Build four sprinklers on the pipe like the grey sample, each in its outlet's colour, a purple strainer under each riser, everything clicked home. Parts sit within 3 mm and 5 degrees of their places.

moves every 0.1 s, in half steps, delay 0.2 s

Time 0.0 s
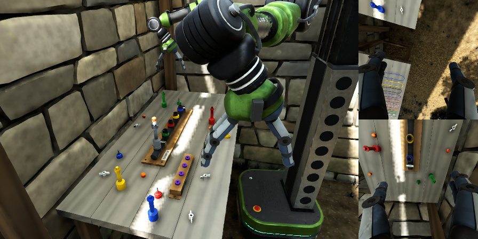C529 R483592560500600500401500513126t500425646i512574647m488574647e547506570 L527567333500600500599500488126t500575645i512426647m488426647e566511402

R509496503 L505496504
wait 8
R508496503t500501500i500499500m500499500 L503498505t500499500i500501500m500501500
R502500507501504504500t500509500i500491500m500491500 L491502508496498505500t500491500i500509500m500509500
R495502515500510506500t500512500i500488500m500488500e508518509 L477508513492494510500t500488500i500512500m500512500
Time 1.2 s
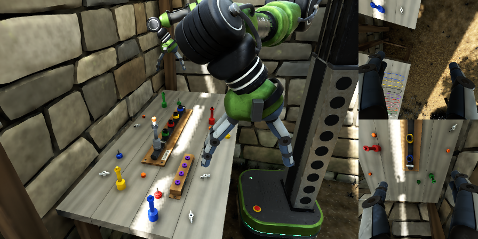C529 R484592560500600500401500513126t500425646i512574647m488574647e548506570 L527567333500600500599500488126t500575645i512426647m488426647e566511402

R487506525501518511500t500511500i500489500m500489500e514536515 L456516519489488515500t500489500i500511500m500511500
R480508534501524515500t500510499i500490499m500490499 L438522528487484521500t500489500i500511500m500511500
R477512543502530520500t500511500i500489500m500489500 L421526535483478526500t500489500i500511500m500511500
R475512551503534522500t500511500i500489500m500489500 L412530543482474530500t500489500i500511500m500511500
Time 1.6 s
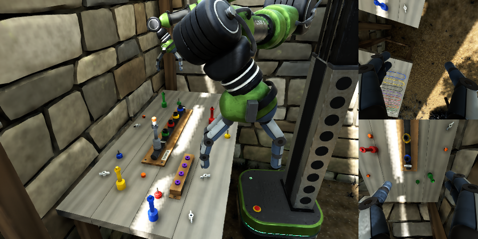C529 R482593562497600501402497517109t500436646i512562647m488562647e548509571 L523569334496600497599504490109t500564646i512437647m488437647e565513403

R477514556503538524500t500512500i500488500m500488500 L408530550483470532500t500489500i500511500m500511500
R480512561501542523500t500511500i500489500m500489500 L410530557484468535500t500489498i500511497m500511497
R488512561499544521500t500511500i500489500m500489500 L412528563489468534500t500489494i500511493m500511493
R494510563498544518500t500511500i500488500m500488500 L416528569491466533500t500488488i500512487m500512487
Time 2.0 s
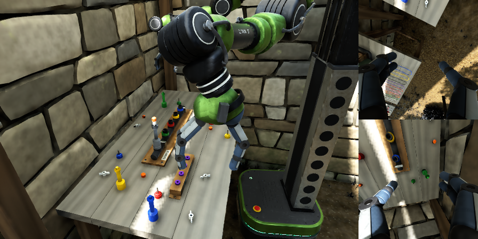C529 R476595569486599504407486535083t500449646i512550647m488550647e553521576 L508574340482597486598519503084t500551646i512450647m488450647e563518409

R503510562499544516500t500512500i500488500m500488500 L423524574496464532500t500488485i500512486m500512486
R508510564499544515500t500504499i500497499m500497499 L429526580498462531500t500489489i500511490m500511490
R518510561498544514500t500517497i500487498m500487498 L436526584501462530500t500489494i500511495m500511495
R526510561496546511500t500505499i500496499m500496499 L443526591503460528500t500499500i500500499m500500499
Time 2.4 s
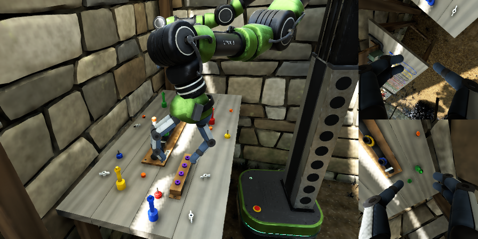C529 R474598579477597508421476557056t500462646i512536647m488536647e560531582 L493579350468591475591537520053t500536635i512466635m488466635e561526417

R537510559492546510500t500517496i500487498m500487498 L449526597508460526500t500489495i500508497m500508497
R544510559491546508500t500495501i500502501m500502501 L458528602511458525500t500498499i500501500m500501500
R555510556492546506500 L467528607514458521500t500488494i500509497m500509497
R563510552491546503500 L474530611517458518500t500500502i500501501m500501501
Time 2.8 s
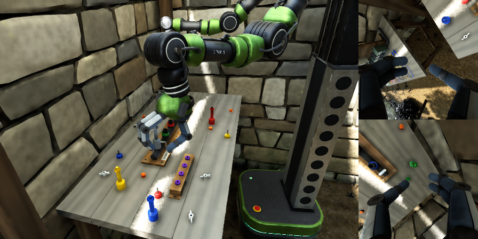C529 R477599589473595513441473576037t500474644i512528645m488528645e568541586 L482584364460586467576551540037t500528630i512473630m488473630e562534425

R573510547489546501500t500496501 L483530616521458513500t500495499i500504499m500504499
R580510543488546498500 L490532619524458510500t500504503i500498502m500498502
R589512538487544494500i500501500m500501500 L501534625525460506500
R596512534485544493500 L509534627526460504500
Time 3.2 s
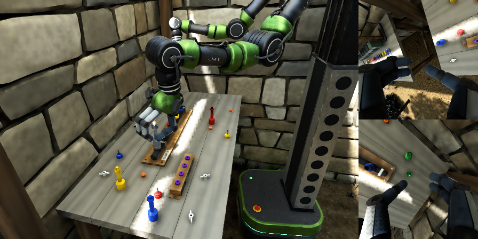C529 R487601598475596515464476590045t500468645i512530647m488530647e580551590 L476589382459584465558554562025t500521628i512478629m488478629e564542434

R603512528484542491500 L518534630527462501500
R611512522485542489500 L524532632528462497500
R617510515484540486500 L532532633530464491500
R620510508482540484500 L539530631531466489500
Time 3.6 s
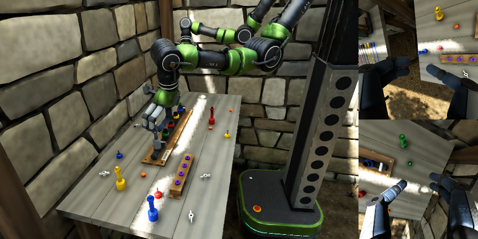C529 R502603604482597513488485598046t500468645i512531647m488531647e593560591 L476595403465588468540545580029t500524629i512477631m488477631e567549443

R614508500482534484500 L548528630530468485500
R602506496485530482500 L553526627531470483500
R582504493488522485500 L558524624530472480500
R563502495491516489500 L562520619528474478500
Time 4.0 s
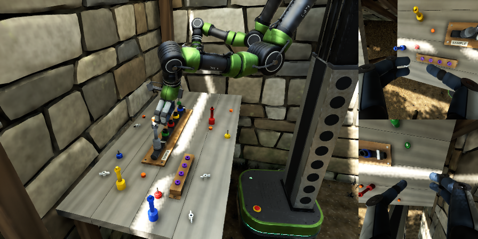C529 R521605606492599506510495599046t500468645i512531647m488531647e607566590 L482601426476594478524528593030t500524629i512477631m488477631e573555450

R539500496494510494500 L561516609527478477500
L557512597522482478500
L549508575519486481500
L538504557513490485500
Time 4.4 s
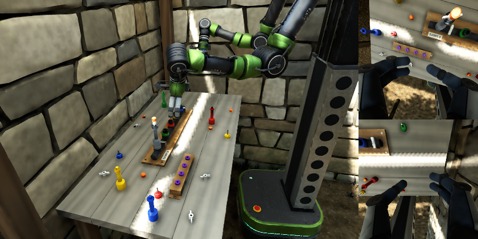C529 R533606605499600500520500598046t500468645i512531647m488531647e615568588 L492605446490599491511510599030t500524629i512477631m488477631e579560456

L525502532
L514500515
hold
hold
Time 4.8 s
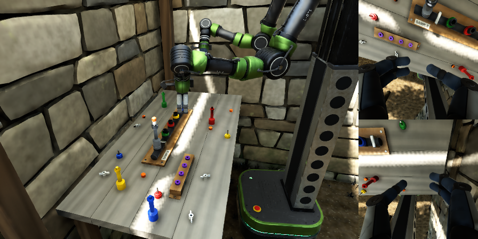C529 R534606605500600500521500598046t500468645i512531647m488531647e615568588 L499606457499600499504501600030t500524629i512477631m488477631e582562459

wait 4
R504498501
L504498501
hold
hold
hold
L503498499
B502505499
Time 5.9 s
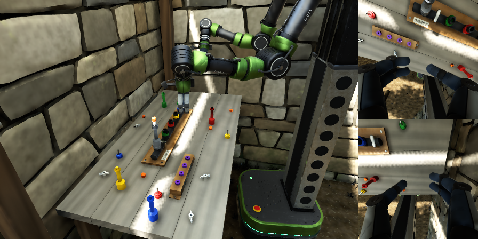C529 R534606605500600500521500598046t500468645i512531647m488531647e615568588 L500606458500600500504500600030t500524629i512477631m488477631e583562460

B505513497
B509524494
B512533492
L497504491503498499500 B516542490
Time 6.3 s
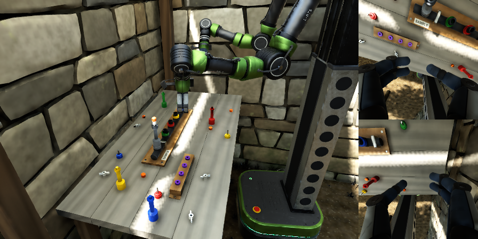C529 R533606603500600499522501598046t500468645i512531647m488531647e614568586 L498605457499600499505501600030t500524629i512477631m488477631e582562458

L499502491 B519550488
B521556486
B523560485
B524563484
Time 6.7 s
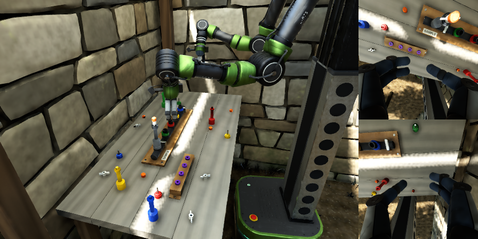C529 R526606589500600500525500597046t500468645i512531647m488531647e608568571 L487606443500600500507500600030t500524629i512477631m488477631e571562444

B525566484
B525566484
B525565484
B524563485
